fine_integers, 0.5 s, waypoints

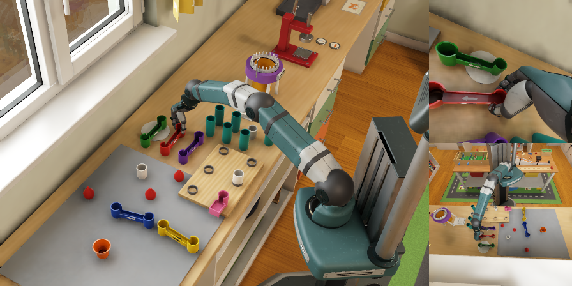R 480 -587 40, -4 25 -97, 42 -87 -24, 32, tips 15 22 124, 21 69 125, 4 70 125. Base. Camera 586 1062 1573, -11 -71 -70, -99 10 5
47996,-58725,3974,-28156,-6299,-192,3172,1510,2250,12393,2085,6881,12527,404,6963,12491,0,0,0

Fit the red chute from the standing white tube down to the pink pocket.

47798,-58246,7810,-28133,-6221,-197,1672,1617,4114,12006,2101,5487,12136,402,6161,12289,0,0,0
